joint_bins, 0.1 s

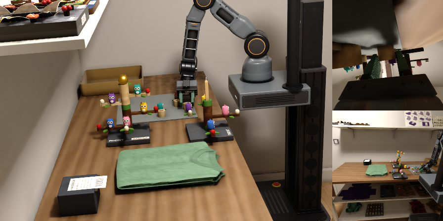R joints 12 40 130 77 51 -166, 399 72 859, 11 75 -65, -99 14 0, 41. Torso joints 524. Base. Camera 525 2159 1594, -1 -94 -34, -100 4 -8

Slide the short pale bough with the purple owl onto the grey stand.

128 128 128 128 128 128 68 128 128 128 128
